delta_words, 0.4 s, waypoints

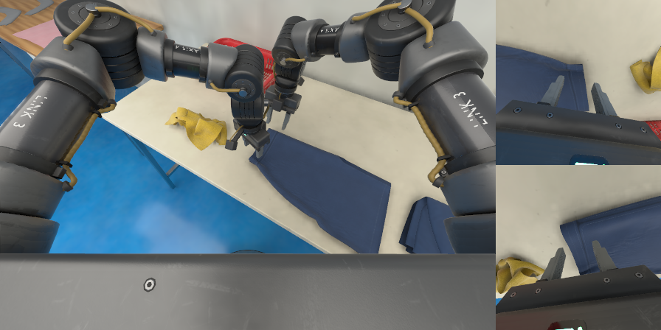R 105 504 499, -8 99 -12, 86 1 -50, 52. L 18 504 381, 8 99 11, -64 -3 77, 53. Base. Head 0 58. Camera 1392, 0 85 53, 100 0 0

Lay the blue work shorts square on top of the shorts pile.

R left 2 down 13 away 12 tipnear 1 cw 2 L right 14 down 14 away 15 ccw 18 tipright 3 B500500500
